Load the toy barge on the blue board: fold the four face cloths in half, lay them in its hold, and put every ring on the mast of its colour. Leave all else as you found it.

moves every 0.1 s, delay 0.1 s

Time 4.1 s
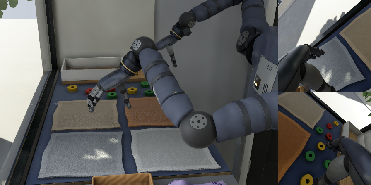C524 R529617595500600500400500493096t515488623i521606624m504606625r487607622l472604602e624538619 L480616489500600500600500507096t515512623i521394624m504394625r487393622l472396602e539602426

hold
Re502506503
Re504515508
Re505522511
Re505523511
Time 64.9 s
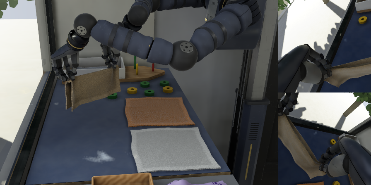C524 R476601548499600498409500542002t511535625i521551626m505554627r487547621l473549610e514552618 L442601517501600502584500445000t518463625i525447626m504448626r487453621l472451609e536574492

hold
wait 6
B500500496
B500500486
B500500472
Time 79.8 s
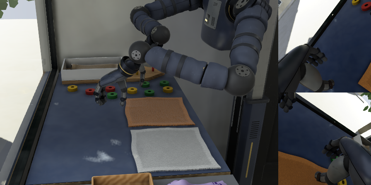C524 R498622555499600499400499507050t515514624i521580625m504580625r488580622l473583610e504570631 L482622511500600502595501468051t515486624i521421626m504420625r487420622l472418609e576588475

R519509518500491499500 L535509513500496499500
R519510517500491500500 L535510514500496499500
R519510516500492500500 L535510514500495499500
R520510516500492500500e498502514 L536510514500495500500
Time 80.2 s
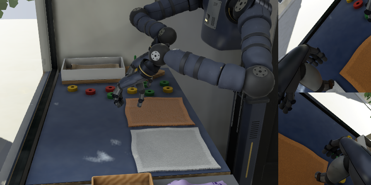C524 R506626562499600498400499494050t515514624i521580625m504580625r488580622l473583610e504573640 L497626516500600502597500475051t515486624i521421626m504420625r487420622l472418609e589587471

R520509516500491500500 L536510514500496500500
R519509516501491499500 L536510515500496500500
R518509515501491499500 L535509515501496499500e521489495
R515508513500492500500 L530508513500496499500
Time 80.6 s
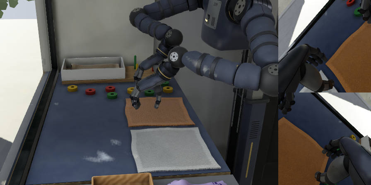C524 R514630568500600498402500481050t515514624i521580625m504580625r488580622l473583610e503575646 L513631522499600502598501482051t515486624i521421626m504420625r487420622l472418609e600585468

R513507510500494500500 L525507511500497499500
R510505507500496500500 L519505508500498500500
R507503505500497500500 L513503505500498500500
R504502503 L506502503
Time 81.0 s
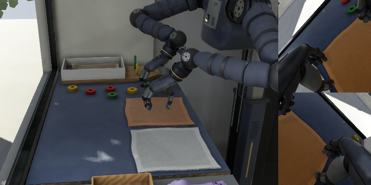C524 R520633572500600498404499473050t515514624i521580625m504580625r488580622l473583610e503576649 L523633526500600502599501486051t515486624i521421626m504420625r487420622l472418609e606581467

L502501502
hold
hold
hold
